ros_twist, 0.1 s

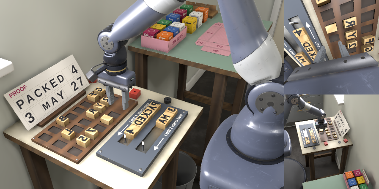R 484 51 57, 0 0 -100, 100 -1 0, 44. Base. Camera 37 655 607, 42 -71 -57, -86 -50 -1

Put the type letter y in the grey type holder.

twist: {linear: {x: 0.168, y: 0.024, z: -0.012}, angular: {x: 0.00, y: 0.00, z: 0.00}}
gripper: {position: 0.044}
cmd_vel: {linear: {x: 0.000, y: 0.000}, angular: {z: 0.00}}
